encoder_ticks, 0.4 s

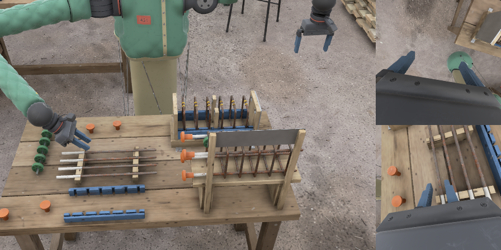R joints 98 65 -112 105 -52 51 -66, 739 -300 76, 4 67 -74, 100 -6 0, 30. L joints 12 105 0 114 108 -95 23, 556 605 330, 0 0 -100, 0 -100 0, 110. Torso joints 611. Base. Camera 1837 -66 1154, -73 10 -68, 13 99 2
3163,2789,777,3246,1462,2623,1295,30,2189,3242,2046,3342,3281,967,2308,110,611,0,0,2048

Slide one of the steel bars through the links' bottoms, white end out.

3162,2772,747,3242,1469,2592,1281,30,2186,3245,2051,3340,3285,965,2307,110,607,0,0,2048
